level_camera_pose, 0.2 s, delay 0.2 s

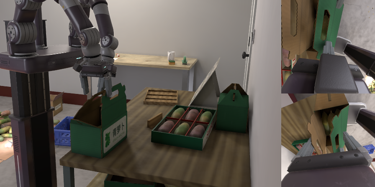R -166 344 1242, 10 99 14, -92 4 38, 94. L -168 376 1364, -15 93 -35, -93 0 38, 0. Base. Camera 599, 0 27 96, 100 -2 0
R459586560510599514408504538094 L458594591485593465407500538000 B500500500

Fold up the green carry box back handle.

R454590562506598517407499538086 L454590600485593465407499538006
